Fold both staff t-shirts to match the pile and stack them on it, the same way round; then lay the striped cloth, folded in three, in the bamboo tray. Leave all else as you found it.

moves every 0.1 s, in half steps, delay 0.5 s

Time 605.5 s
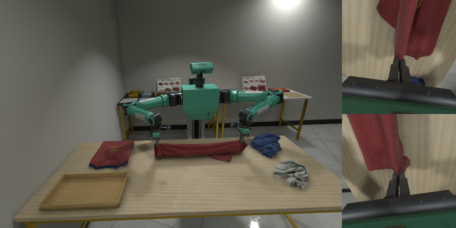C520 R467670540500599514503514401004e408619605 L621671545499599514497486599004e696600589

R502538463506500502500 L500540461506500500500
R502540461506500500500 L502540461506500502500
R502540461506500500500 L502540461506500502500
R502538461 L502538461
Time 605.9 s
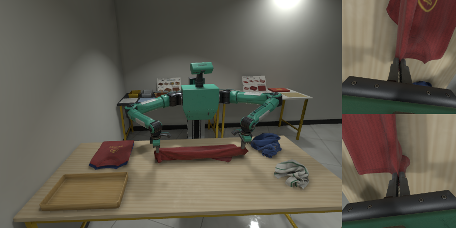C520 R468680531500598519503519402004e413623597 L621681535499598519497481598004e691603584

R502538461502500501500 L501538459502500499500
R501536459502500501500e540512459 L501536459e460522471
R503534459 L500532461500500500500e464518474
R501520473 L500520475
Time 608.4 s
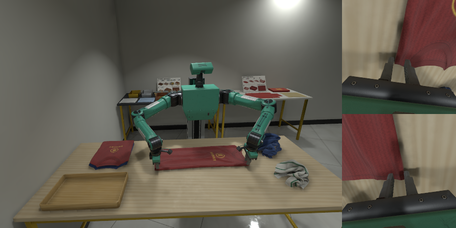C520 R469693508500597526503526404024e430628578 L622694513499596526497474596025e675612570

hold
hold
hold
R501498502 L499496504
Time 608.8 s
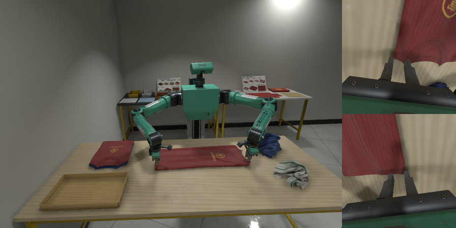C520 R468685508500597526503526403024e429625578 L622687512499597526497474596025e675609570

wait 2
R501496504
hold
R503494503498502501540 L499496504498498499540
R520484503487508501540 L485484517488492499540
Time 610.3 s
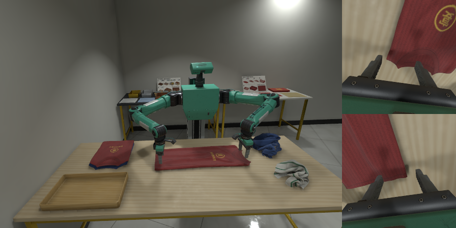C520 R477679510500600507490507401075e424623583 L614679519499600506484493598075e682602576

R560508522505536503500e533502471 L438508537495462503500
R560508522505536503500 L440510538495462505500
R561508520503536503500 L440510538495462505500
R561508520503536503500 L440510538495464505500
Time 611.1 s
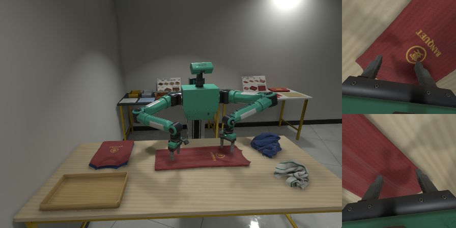C520 R499680516497600506447503415075e433624575 L591680532498600494441504581075e674599571

R561508520503536503500 L438510537495462505500
R561508520505534503500 L440510538495464505500
R563508521505536503500 L441508536495464505500
R563508521505536503500 L441508536495464505500
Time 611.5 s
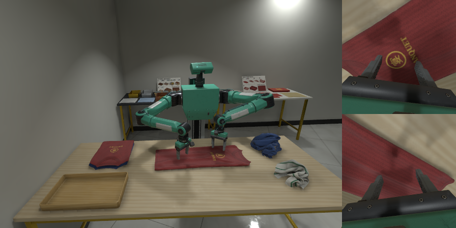C520 R513682520495599510425503434075e441627569 L577682540497599489420504560075e665599566

R561508520505536503500 L440508538495464505500e430510481
R561508520503534505500 L440510538495464503500e430508483
R559514520503534505500 L443514534495464503500e427512487
R551524518503530503500 L448524532497466505500
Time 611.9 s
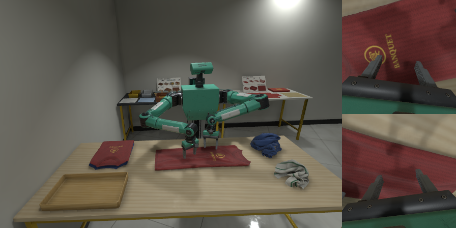C520 R525684524496599515411503455075e448629565 L564684548498599485407503536075e653600561

R532550511502520501500 L468550520497478503500
R513572506 L487574509
R503564503 L499564502
R502536501 L502536501
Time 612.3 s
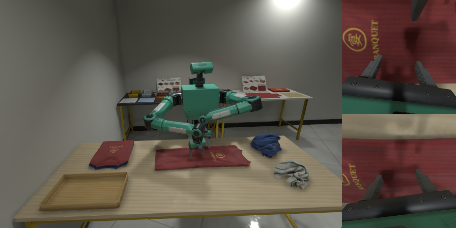C520 R538686528498598519402501480075e457632561 L551686555500598481401502510075e638602557

R502512501 L501512502
hold
R499504502
hold
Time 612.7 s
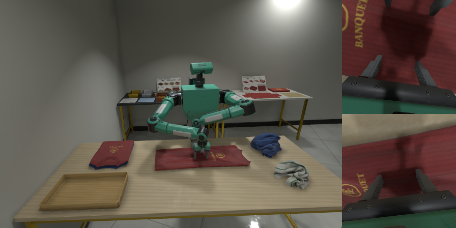C520 R545696531499598521400500495075e463638560 L544696559502598480400500494075e628609555

hold
R499502502502500501490 L502504501500502500490
R499502502502500501490 L502504501500502500490e500498500
R501504502500500500490 L504504501501500498490e498494499
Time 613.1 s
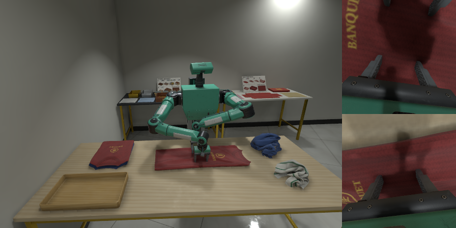C520 R545700530499598520400500495075e463640561 L543701559501598479400500494075e628612555

R501504502500500500490 L503502503501500498490e498496499
R501502504500498500490 L503502503501500498490e500506500
R499502504500498500490 L504504501500500500490e502508501
R499502504500500500490 L504502501500500500490e502506501
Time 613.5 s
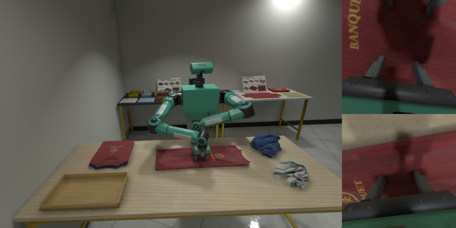C520 R545700530499598521400500495065e463640561 L543701559500598479400499495065e628612555

R499502502500500500490 L504502501501500498490
R501504502500500500490 L502504501501500498490
R501504502500500500490 L501504502500500500490
R499502502502500501490 L503502503500500500490
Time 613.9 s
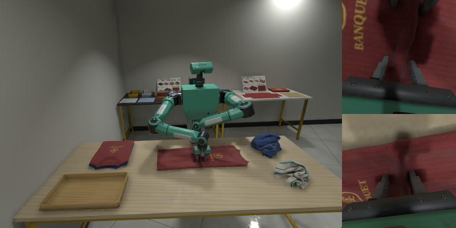C520 R545700530499598520400500494046e463639561 L543701559501598479400500494046e627611555

R499502502502500501490 L504504501501500498490
R499502502500500500491 L504504501501500498491
R499504504500500500491 L502502501500500500491
R499504502500500500494 L502504501500502500494
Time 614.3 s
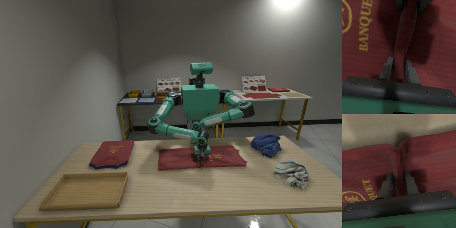C520 R545700530499598520400500495026e463640561 L543701559501598479400500494027e627612555

R499504502500500500495 L504504501500502500495
R499504502
hold
hold
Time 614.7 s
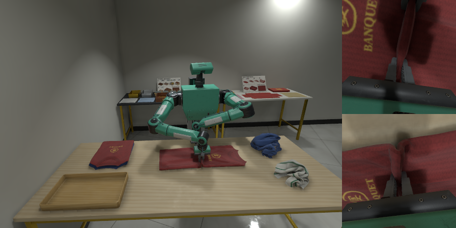C520 R545700530499598520400500495011e463640560 L543701559501598479400500494010e627612555

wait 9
R499502502e502494499 L504502501e498498499
R499494502e502486499 L504494501e498490499
R499480502e502478501 L504480501e500480500
R499466502e502468501 L501464502e500468500
R499452504e502458499 L501450502e502456501
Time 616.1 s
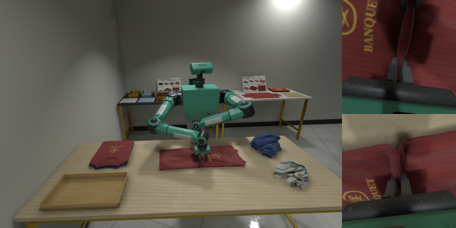C520 R545700530499598520400500495009e463640561 L543701559500598479400499495008e628612555

R501446504e502454499 L501446504e502454501
R501446502e502454499 L501448502e502456501
R502452501e504456499 L501454502e500458500
R499454502e504456499 L500452500e500458500
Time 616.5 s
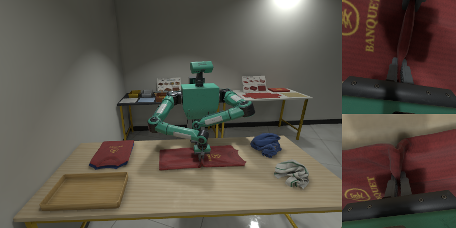C520 R545699530499598521400500495008e463637561 L544699559501598479400500495008e628609555

R499454502e504456499 L500452500e500456500
R501452502e502454499 L501452502e500456500
R501456502e504458499 L501458502e500460500
R501454502e504458499 L501454502e502458501
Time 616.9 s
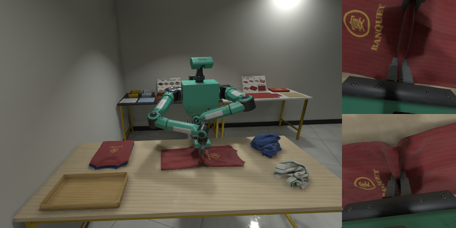C520 R545688531499598520400500495008e463628560 L544689559501598479400500495008e628600555

R501454502e504456499 L501454502e500458500
R501452502e504456499 L501454502e500456500
R501454502e504456499 L501456502e500458500
R499460502e504458499 L501458502e500460500
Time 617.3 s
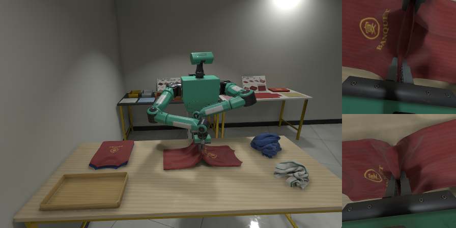C520 R545679530499598521400500495008e463618560 L544679559501598479400500495008e628590555

R499470502e504466499 L501470502e498468499
R501484502 L501484502
R501494502
hold
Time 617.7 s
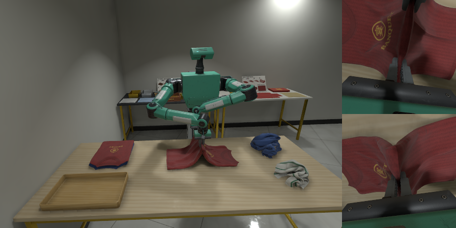C520 R545670531499598521400500495008e463609560 L544670559501598479400500495008e628581555

hold
hold
hold
hold
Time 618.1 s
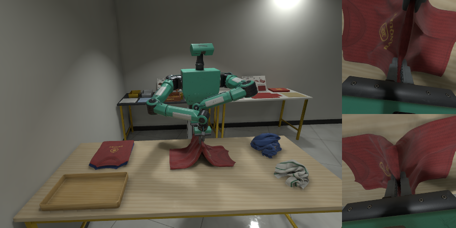C520 R545664531499598520400500495008e463602561 L544664559501598479400500495008e627574555

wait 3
R501466502 L501466502
R501432502 L501434502
R502414501 L501416504500498500500
R501416502 L501416504e507450506
R501416502 L499418504
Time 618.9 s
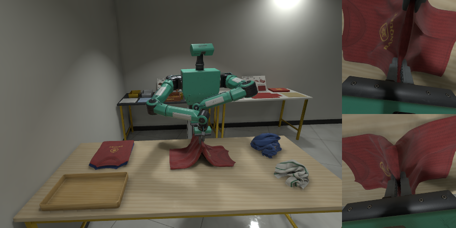C520 R545664531499598521400500495008e463602561 L544664559501598479400500495008e627574555

R501418502 L499418502
R501418502502498501500 L501420504
R502418501 L501418502
R503418503e504440493 L501418504e510454511
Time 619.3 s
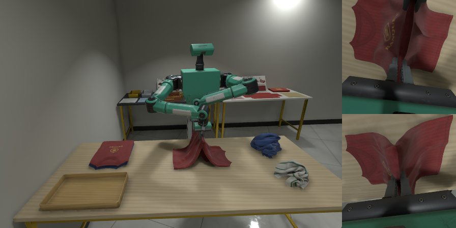C520 R545653530499598520400500495008e462597560 L544653559501598479400500494008e629568555

R501418502e502432494 L501418502e509454513
R498418501500504500500e501434498 L501422502500504500500e509460513
R494424498500508500500e499432502 L504426499501508498500
R488438491500518500500e492442506 L506438491500518500500
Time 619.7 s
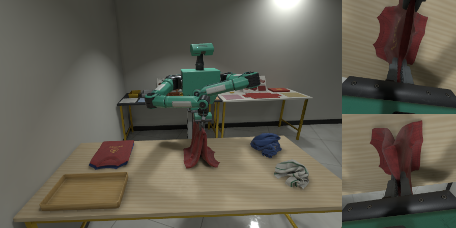C520 R545636530499598521400500495008e462589558 L544636559501598479400500494008e631558557

R483452487500528500500e485466508 L508452486500526500500
R479462486500534500500e483482508 L509462484500532500500
R477464486500534500500e483486508 L509464482501534498500
R476468487500532500500e481490509 L509468482500534500500
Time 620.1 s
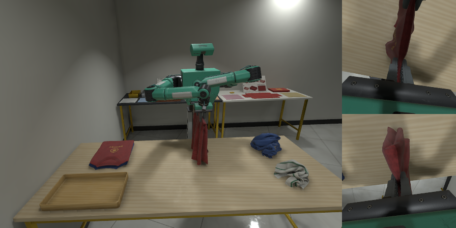C520 R545620530499598521400500495008e462576558 L544620559501598479400500495008e633549559

R478470490500532500500 L509470482500534500500
R478480490500534500500 L510480480500532500500
R478490490500534500500 L510490478500532500500
R478498490500534500500 L510498478502534501500
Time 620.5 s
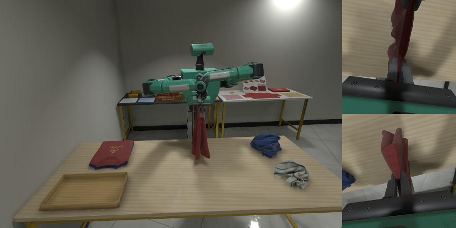C520 R542609527503598521401500513008e459567559 L545609556497598479401500512008e638545561

R480498490500534500500 L508498477500534500500
R481498493500532500500 L507498475500534500500
R479496494500532500500 L507498475500534500500
R481498495500532500500 L507498475501532498500
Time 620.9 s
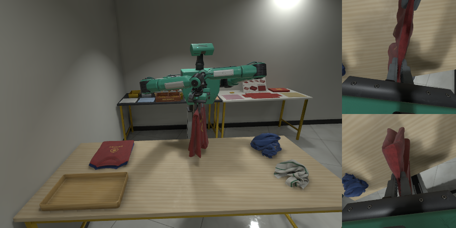C520 R537604525507598520407500536008e454565562 L547604551493598480406500535008e643545562

R483498495500534500500 L507496475500532500500
R482498497499534502500 L505498472500534500500e509516498
R482496497499534502500 L505498472500534500500e507516498
R484496498500534500500 L503498472500534500500e501516496
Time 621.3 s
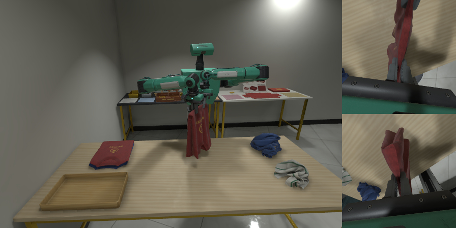C520 R533604522512598518416500555008e449565564 L548604546488598482416500554008e647549562

R486498498500530500500 L503498474500530500500e501516496
R492498500500520500500 L502498484500520500500
hold
hold
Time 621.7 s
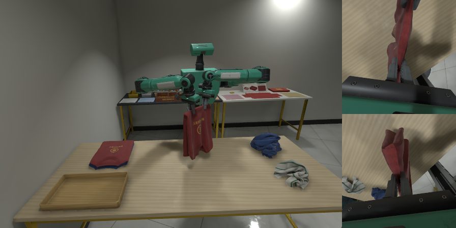C520 R529604521515598515431500573008e445565567 L549604541485598486431500572008e650553562

L503498503
hold
hold
hold
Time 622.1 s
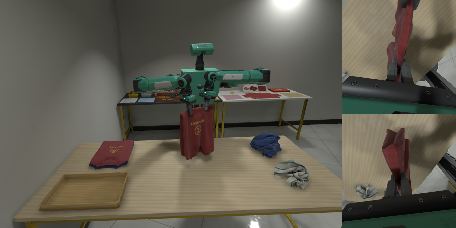C520 R525604520518598511449500586008e441564569 L550604534482598490449500586008e650555561

hold
hold
hold
hold
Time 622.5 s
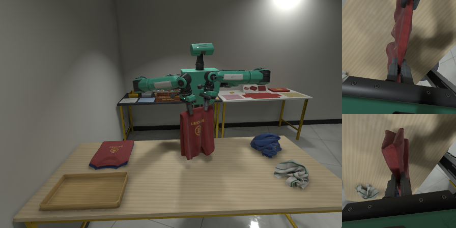C520 R525604520518598510451500587008e441564569 L550604534482598490450500587008e650555561

hold
hold
hold
hold
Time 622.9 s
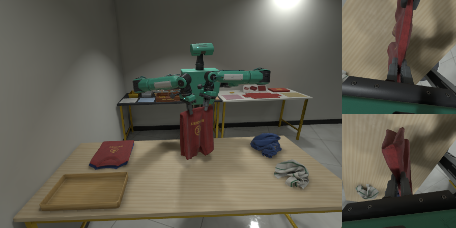C520 R525604520518598511450500587008e441564569 L550604534482598490450500587008e650555561

hold
hold
hold
hold
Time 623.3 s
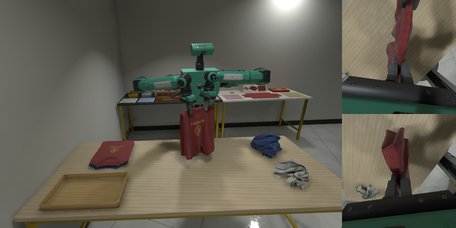C520 R525604520518598511450500587008e441564569 L550604534482598490450500587008e650555561

hold
hold
hold
hold
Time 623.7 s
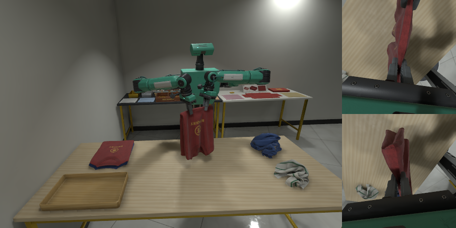C520 R525604520518598511450500587008e441564569 L550604534482598490450500587008e650555561

hold
hold
hold
hold
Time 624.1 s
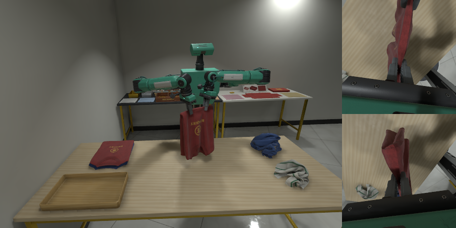C520 R525604520518598511450500587008e441564569 L550604534482598490450500587008e650555561

hold
hold
B500496496
B501487489
B502475479
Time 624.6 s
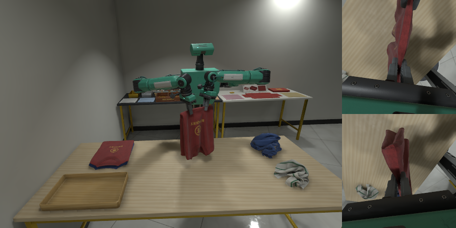C520 R525604520518598511450500587008e441564569 L550604534482598490450500587008e650555561

B503463469
B504453460
L489498503 B504444453
B504439448
R503496505 B504434443
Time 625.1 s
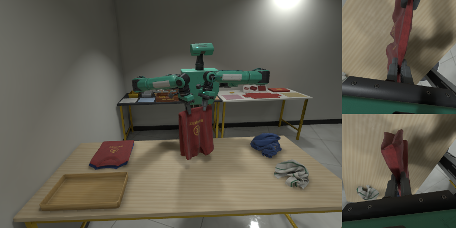C520 R521604520518598510452500588008e438564570 L546604534481598490452499588008e647555560

B504432441
B503431440
B503432441
B503436445
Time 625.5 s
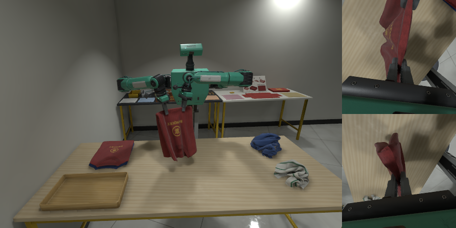C520 R481604524519598508463500593008e410564582 L508604535481598493463499593008e616555549

B504441449
B504449455
B503458464
B502468473
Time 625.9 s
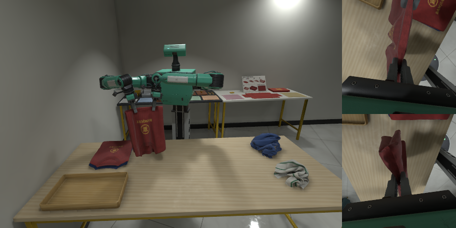C520 R429604538520598505479500598008e369564607 L457604544480598496479500598008e567555540

B502480483
B501492492
hold
hold
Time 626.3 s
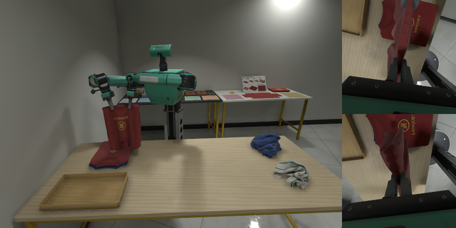C520 R387604557521598501493500600008e337564634 L416604558480598499493500600008e523555539

hold
hold
hold
hold
